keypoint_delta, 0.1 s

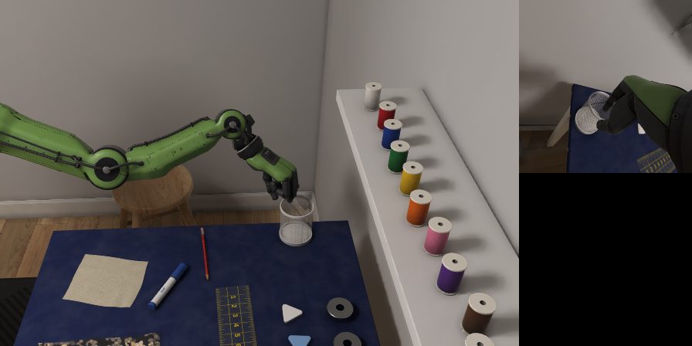R 55 866 1028, 11 99 -5, 90 -12 -42, 11, tips 15 28 125, 15 65 126, 6 43 75, -10 40 66. Camera 980, 0 61 79, 100 0 0

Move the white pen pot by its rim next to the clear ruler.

R499505500497501502505500499t500500500i500500500m500500500r500500500
